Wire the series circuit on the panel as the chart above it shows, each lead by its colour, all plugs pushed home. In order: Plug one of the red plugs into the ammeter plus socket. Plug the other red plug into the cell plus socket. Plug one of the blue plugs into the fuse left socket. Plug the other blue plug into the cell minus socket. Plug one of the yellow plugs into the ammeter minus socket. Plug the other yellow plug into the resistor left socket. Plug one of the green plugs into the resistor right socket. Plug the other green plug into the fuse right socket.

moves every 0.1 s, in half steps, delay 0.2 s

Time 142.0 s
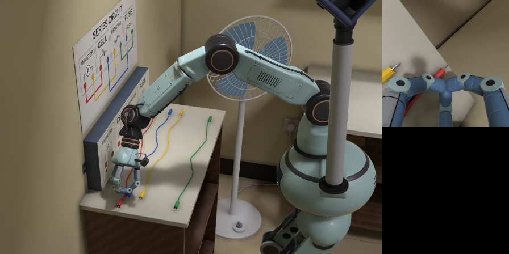C533 R449771569482579441405470488000t500493634i507504634m494504634e527667611

Rt500492499i505503498m494503498
Rt500488500i510506499m490505499
Rt500489500m490505500
hold
Rm497502500
hold
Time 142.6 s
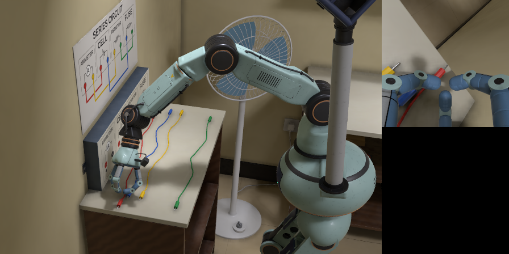C533 R449771569482579441405470488018t500483633i514508633m486508633e527667611

R500502500
R500514500500498500500
R503528500
R503532500
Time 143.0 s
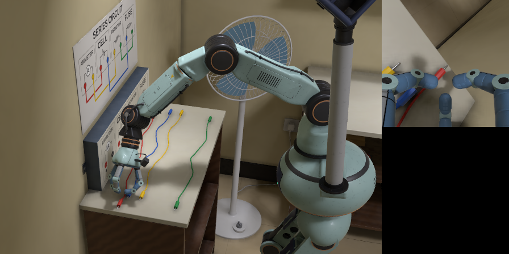C533 R449772569482579441406470488023t500480632i517510633m483510633e527667611

R501530501
R500526500
R500518500
R500510500
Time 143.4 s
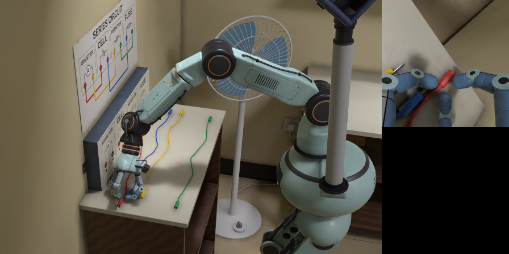C533 R450779569483579441406470487023t500480632i517510633m483510633e525671611

R503506500500498500500
hold
R500506500500500500500
Rt500499501m499499501
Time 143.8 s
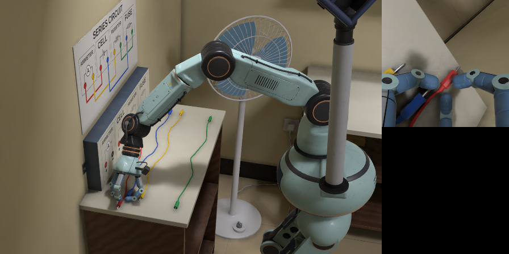C533 R450780569483579441406469486023t500481632i517510633m484511632e525672611

hold
Rt500505501i495497500m503497501
Rm504497500
Rt500505500i495497500m504496500
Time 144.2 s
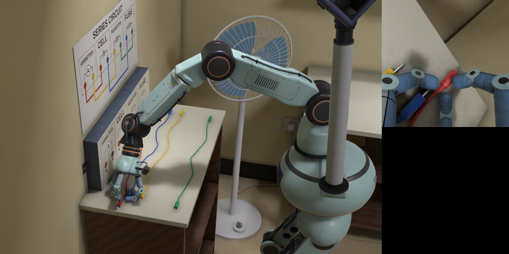C533 R450780569483579441406469487022t500481632i517510633m484511633e525672611

Rt500504500i495497500m504496500
Rt500504500i495497500m504497500
Rt500504500i499500500m504497500
Rt500499500m505497500
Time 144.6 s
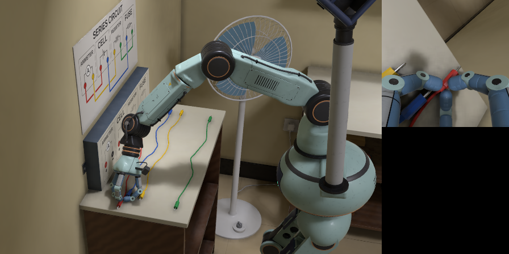C533 R449780569483579441406469487009t500487633i511506633m489507633e525673611

Rt500502498i496498497m503498497
Rt500503497i493496495m504496495
Ri493497496m503497496
R501502499i495497498
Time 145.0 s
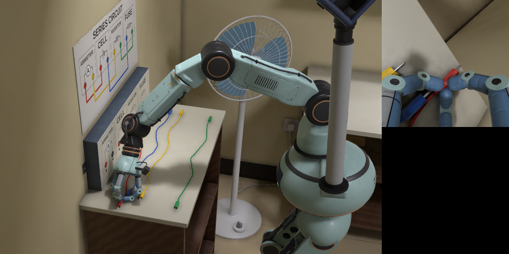C533 R449780569482579441406469487007t500488632i511506632m491506633e525673611

R501492499i497498499
R501482499i498498500m505497496
R501474499t500504498
R500472500i496498498
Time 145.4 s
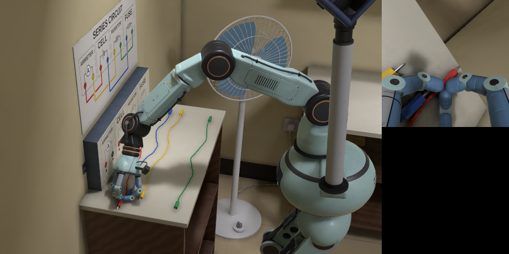C533 R450778569483579441406469487004t500489632i508504631m491506632e525671611

R499472499
R499474499i498499499m503497498
R500482500i498499499m504496497
hold
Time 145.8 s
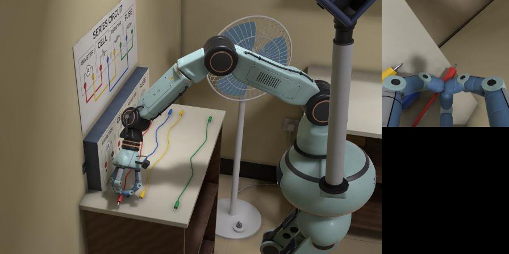C533 R450773569483579441406469487002t500490632i506503630m492506632e527668611

hold
hold
R517480503499506501500t500506497i495497497m507494495
R534460506497512506500t500507496i493496495m509493493
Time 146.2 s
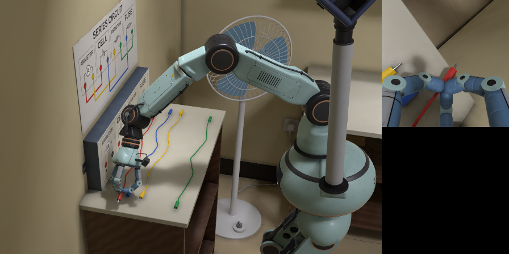C533 R450771569483579441406469487002t500490632i506503630m492506632e527667611

R536454512497524508500m510493492
R534464515497534511500t500508495i493496495
R528476518497540514500i492496494m511492491
R521484519498542516500
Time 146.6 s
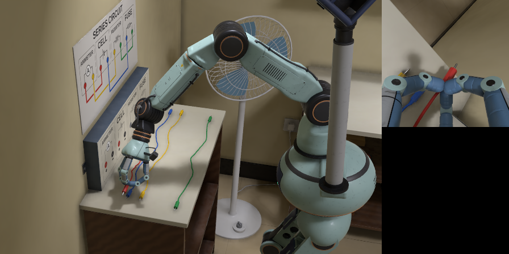C533 R456763571470576443407464501001t500490632i505503630m492506633e534656612

R517490517501542516500
R515494516502538514500
R511496514504536513500t500509494m512492490
R508496514505538514500t500510493i490494492m513491489
